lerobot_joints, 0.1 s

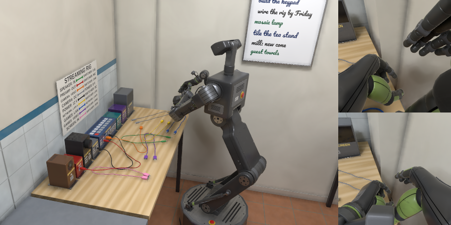R joints 19 17 4 127 28 -100 41, 469 -218 979, 13 47 -88, 95 -30 -2, 96, tips 15 -12 123, 21 106 124, 4 106 125, -13 107 122, -28 104 102. L joints 47 -5 -73 81 3 -67 108, 503 -212 880, 16 -60 -78, -97 -26 -1, 15, tips 15 -26 125, 15 -68 125, 6 -43 74, -10 -40 66, -21 -39 60. Torso joints 442. Base. Camera -702 1680 1826, 52 -75 -42, -81 -58 4
{"right_j1.pos": 18.8, "right_j2.pos": 17.2, "right_j3.pos": 3.5, "right_j4.pos": 126.9, "right_j5.pos": 28.2, "right_j6.pos": -100.0, "right_j7.pos": 41.3, "right_grip.pos": 100, "right_thumb_x.pos": 15.0, "right_thumb_y.pos": -12.1, "right_thumb_z.pos": 123.1, "right_index_x.pos": 21.1, "right_index_y.pos": 105.7, "right_index_z.pos": 124.2, "right_middle_x.pos": 4.0, "right_middle_y.pos": 106.4, "right_middle_z.pos": 125.3, "right_ring_x.pos": -12.5, "right_ring_y.pos": 106.7, "right_ring_z.pos": 121.6, "right_little_x.pos": -28.2, "right_little_y.pos": 104.4, "right_little_z.pos": 102.2, "left_j1.pos": 47.3, "left_j2.pos": -4.7, "left_j3.pos": -72.7, "left_j4.pos": 81.0, "left_j5.pos": 2.9, "left_j6.pos": -66.7, "left_j7.pos": 108.4, "left_grip.pos": 16, "left_thumb_x.pos": 15.2, "left_thumb_y.pos": -25.6, "left_thumb_z.pos": 124.7, "left_index_x.pos": 14.9, "left_index_y.pos": -68.3, "left_index_z.pos": 125.4, "left_middle_x.pos": 5.9, "left_middle_y.pos": -42.9, "left_middle_z.pos": 74.3, "left_ring_x.pos": -9.7, "left_ring_y.pos": -40.1, "left_ring_z.pos": 66.1, "left_little_x.pos": -21.4, "left_little_y.pos": -39.1, "left_little_z.pos": 59.8, "t1.pos": 441.9, "forward.pos": 0.0, "left.pos": 0.0, "turn_left.pos": 0.0}

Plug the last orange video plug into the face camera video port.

{"right_j1.pos": 18.7, "right_j2.pos": 17.3, "right_j3.pos": 3.7, "right_j4.pos": 127.2, "right_j5.pos": 28.3, "right_j6.pos": -100.1, "right_j7.pos": 41.3, "right_grip.pos": 100, "right_thumb_x.pos": 14.9, "right_thumb_y.pos": -12.0, "right_thumb_z.pos": 123.1, "right_index_x.pos": 21.1, "right_index_y.pos": 105.6, "right_index_z.pos": 124.3, "right_middle_x.pos": 3.9, "right_middle_y.pos": 106.3, "right_middle_z.pos": 125.3, "right_ring_x.pos": -12.6, "right_ring_y.pos": 106.7, "right_ring_z.pos": 121.6, "right_little_x.pos": -28.2, "right_little_y.pos": 104.3, "right_little_z.pos": 102.2, "left_j1.pos": 47.3, "left_j2.pos": -4.7, "left_j3.pos": -72.8, "left_j4.pos": 81.1, "left_j5.pos": 2.8, "left_j6.pos": -66.8, "left_j7.pos": 108.5, "left_grip.pos": 16, "left_thumb_x.pos": 14.9, "left_thumb_y.pos": -25.4, "left_thumb_z.pos": 124.3, "left_index_x.pos": 14.8, "left_index_y.pos": -68.6, "left_index_z.pos": 125.0, "left_middle_x.pos": 5.8, "left_middle_y.pos": -43.1, "left_middle_z.pos": 74.6, "left_ring_x.pos": -9.7, "left_ring_y.pos": -40.1, "left_ring_z.pos": 65.9, "left_little_x.pos": -21.1, "left_little_y.pos": -39.2, "left_little_z.pos": 59.2, "t1.pos": 441.9, "forward.pos": 0.5, "left.pos": 50.8, "turn_left.pos": 5.6}
